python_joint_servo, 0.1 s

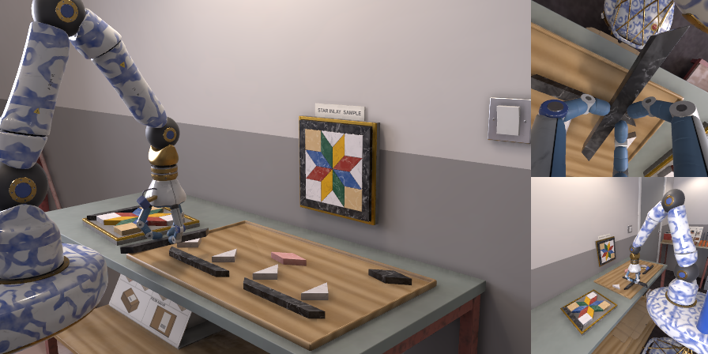R joints 9 13 4 135 1 33 -91, 374 -23 63, 0 3 -100, 9 100 3, 24, tips 0 -22 132, 15 11 130, -15 11 131. Torso joints 538. Base. Camera -325 -1110 491, 67 71 -22, 73 -69 -2
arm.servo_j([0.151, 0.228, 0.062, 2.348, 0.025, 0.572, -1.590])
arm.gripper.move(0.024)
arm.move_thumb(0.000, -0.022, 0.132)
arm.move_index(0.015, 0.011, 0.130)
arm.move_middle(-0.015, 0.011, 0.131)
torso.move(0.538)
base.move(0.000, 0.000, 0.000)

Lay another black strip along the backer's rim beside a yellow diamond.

arm.servo_j([0.077, 0.240, 0.164, 2.334, 0.015, 0.578, -1.669])
arm.gripper.move(0.009)
arm.move_thumb(0.000, -0.017, 0.128)
arm.move_index(0.013, 0.007, 0.128)
arm.move_middle(-0.012, 0.007, 0.128)
